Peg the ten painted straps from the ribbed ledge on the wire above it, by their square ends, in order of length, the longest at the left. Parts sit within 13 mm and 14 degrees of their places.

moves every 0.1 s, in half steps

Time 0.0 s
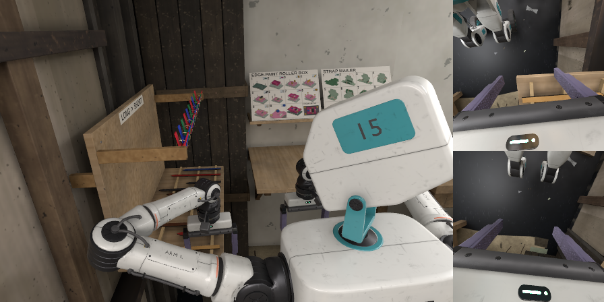C524 R558674455500600500401500489128e633616458 L480674428500600500401500489128e437600367

hold
Le504490499
Le511476497
Le516468494
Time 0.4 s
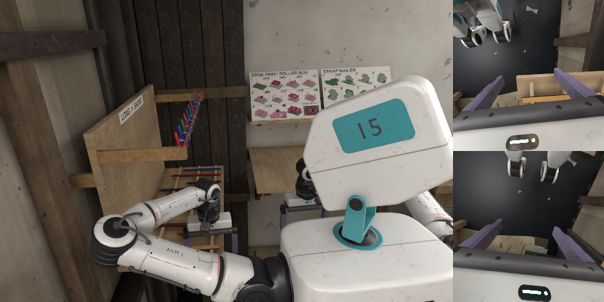C524 R558674455500600500401500489128e633616458 L480674428500600500401500489128e438598367

R500500500500504500460 L500498500501496498460e515474489
R502500501500512500460 L502494501503486497460e506488483
R503498503500524500460 L503482497508470494460e503498464
R505498505500542500470 L503466488514446487500e501514434
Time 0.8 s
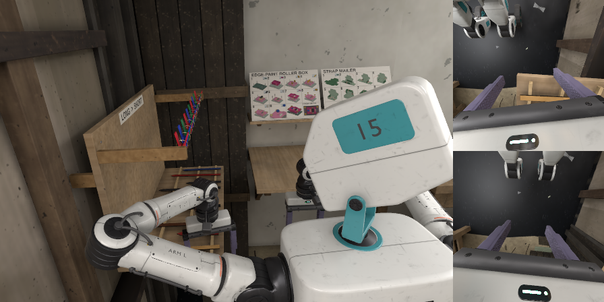C524 R558674456500600500400500503088e633615458 L481671428504600505404505472114e440594362

R507496506500554500500 L506452479515432483460e507512409
R507496506500558500500 L506442470515430481461e529498396
R509498506500560500500 L503434466515432483500e544492386
R509498506500564500500 L501422457515432483500e561496379
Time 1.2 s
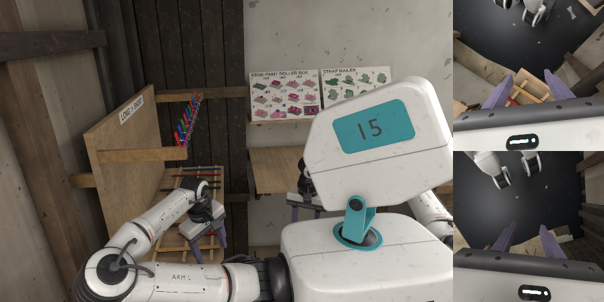C524 R560673457500600500411500546058e635614457 L482658421511597521434523429069e445595340

R509496506500570500500 L501412449515432483500e562516382
R509496506500572500500 L501408442515434483500e542550403
R508496508500572500500 L500406436514440485500e517570434
R508498508500570500500 L499406434512444487500e509562457
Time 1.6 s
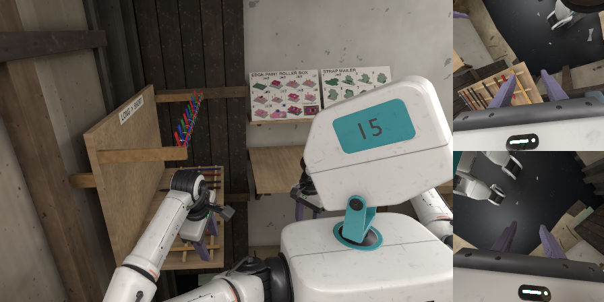C524 R562673459500600500448500586058e637611456 L482638408508592538478539410064e455605318

R510498509500570500500 L499406434510446486500e511538472
R511496507500572500500 L499404432509450488500e525516469
R509496506500570500500 L498406429509454488500e527502474
R507498506500562500500 L498416435509460490500e518496486
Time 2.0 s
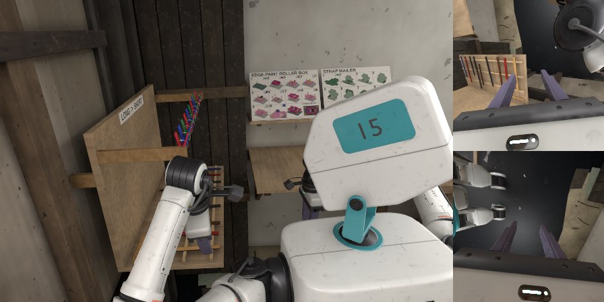C524 R564672460500600500499500600058e639608455 L482617392502588547516546413064e460610311

R505498505500552500500 L497430448506468493500e507490498
R505498505500536500500 L499450465503480497500e501488504
R503498503500522500500 L499470479501488498500e498488506
L498486491501494498500
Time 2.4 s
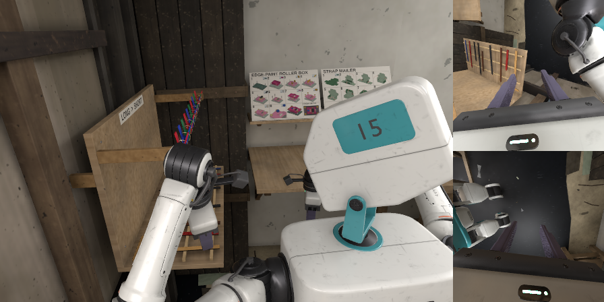C524 R565672461500600500523501597058e640607455 L481608385497587550530548418064e461609311

hold
hold
L500500500
hold
B500500495
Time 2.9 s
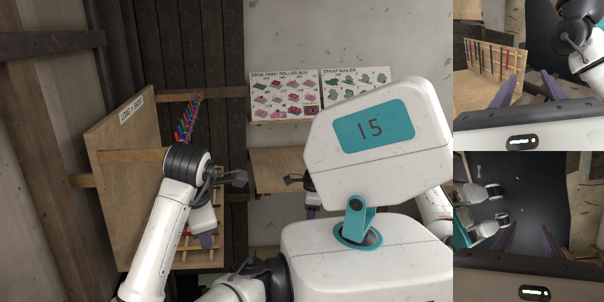C524 R565672461500600500523500597058e640607455 L481608385498587550530548418064e461609311

B500500485
B500500473
R502500501500502500500 B500500462
B500500452
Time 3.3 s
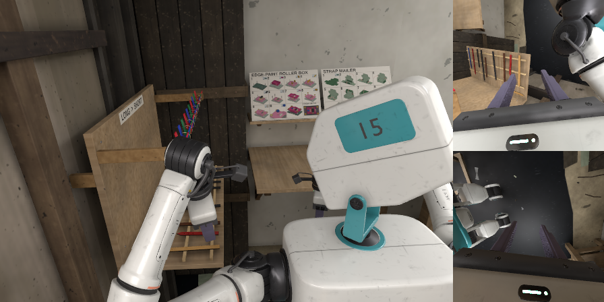C524 R574672461500600500533500595058e647607449 L484608393502587550523548415064e457608319

R502500501 B500500444
L501500502 B500500437
B500500431
B500500426
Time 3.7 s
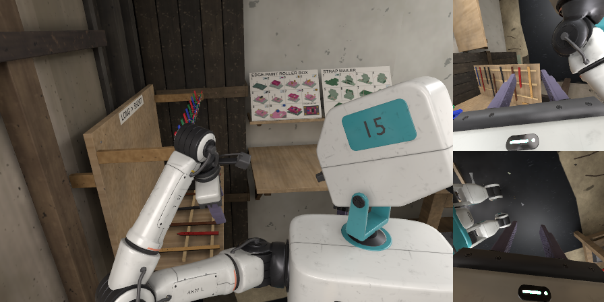C524 R594672458500600500551500586058e662607433 L492608410512587548505548412064e451608341

B500500423
B500500423
B500500424
B500500427
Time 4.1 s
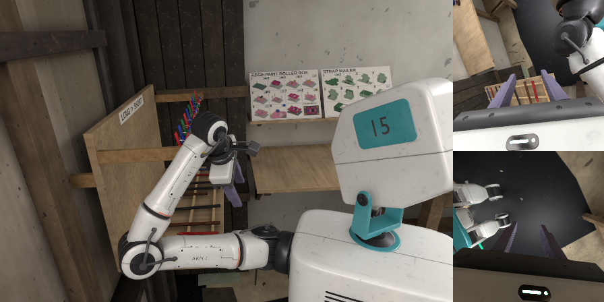C524 R616672450499600500570500572058e676607409 L505608427523587544484548414064e449608370

R500500500501500498500 B500500432
B500500439
B500500446
B500500455
